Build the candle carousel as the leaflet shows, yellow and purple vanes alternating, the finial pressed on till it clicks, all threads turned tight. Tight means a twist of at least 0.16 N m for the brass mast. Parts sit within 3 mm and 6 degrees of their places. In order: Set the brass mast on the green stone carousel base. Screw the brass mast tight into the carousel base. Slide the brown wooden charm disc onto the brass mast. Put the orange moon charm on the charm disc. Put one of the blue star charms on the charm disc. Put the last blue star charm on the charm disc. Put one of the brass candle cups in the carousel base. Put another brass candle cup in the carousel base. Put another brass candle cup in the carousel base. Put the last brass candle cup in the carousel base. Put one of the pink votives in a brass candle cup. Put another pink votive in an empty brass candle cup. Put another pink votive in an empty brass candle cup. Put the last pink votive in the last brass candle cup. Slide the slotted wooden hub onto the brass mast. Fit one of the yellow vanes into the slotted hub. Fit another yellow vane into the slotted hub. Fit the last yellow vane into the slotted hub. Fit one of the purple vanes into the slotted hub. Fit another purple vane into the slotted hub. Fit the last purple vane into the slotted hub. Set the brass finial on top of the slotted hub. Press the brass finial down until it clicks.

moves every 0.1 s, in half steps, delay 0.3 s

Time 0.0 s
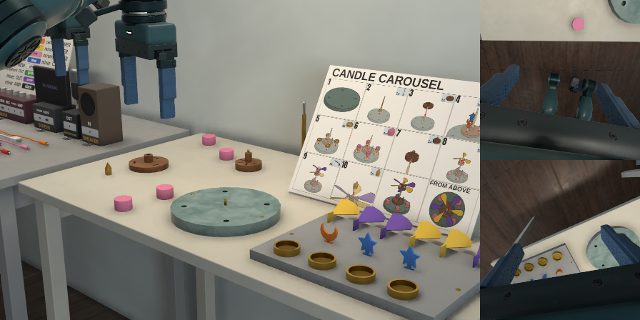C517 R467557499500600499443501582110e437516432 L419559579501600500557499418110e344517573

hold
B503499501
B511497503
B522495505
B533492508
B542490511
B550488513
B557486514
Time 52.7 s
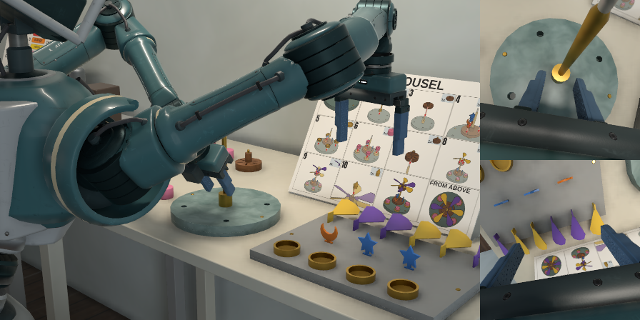C517 R557583533500600499432501573110e529533464 L489612567533579552585500447040e438533595

L429488599500494500500
L432500609500494500500
L434508613501492502500e389508568
L437512613501492502500e385516559
L441514613500494500500e380526550
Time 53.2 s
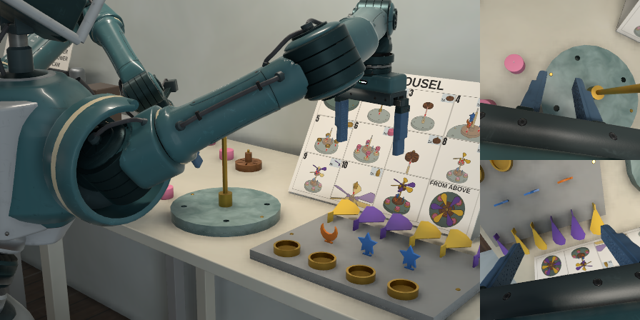C517 R557583533500600499432501573110e529533464 L472603583531578554587499451037e420526607

L442516614500494500500
L442518614501494502500e376558538
L442520614501494502500e374588535
L442524614501494502500e381598520
L446524612501492502500e394582504
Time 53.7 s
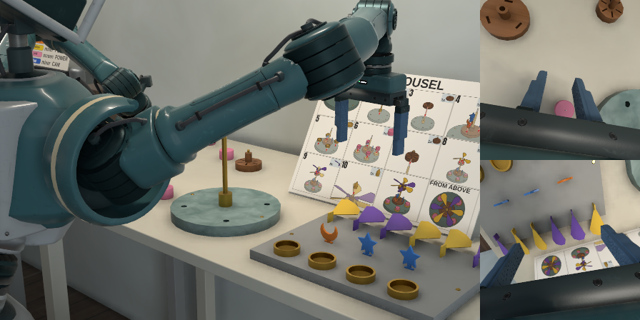C517 R557583533500600499432501573110e529533464 L456606614528579555590499456037e387532623

L450522604500492500500
L463516581500494500500
L475512556500496500500
L487506528
hold
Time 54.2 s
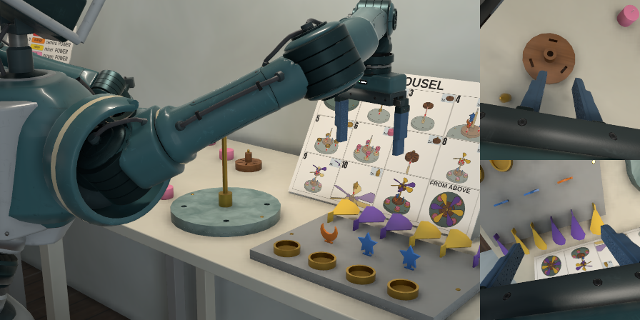C517 R557583533500600499432501573110e529533464 L442612643525579556592499461037e357553626

hold
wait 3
L502500499
hold
hold
hold
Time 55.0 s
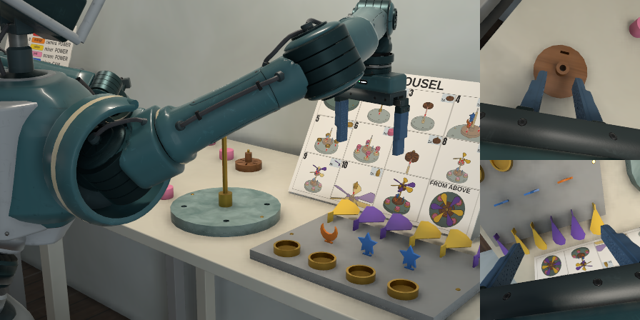C517 R557583533500600499432501573110e529533464 L440613648524579557592499462037e353556625

L505508504
L508514509
L508516512
L507512510
hold
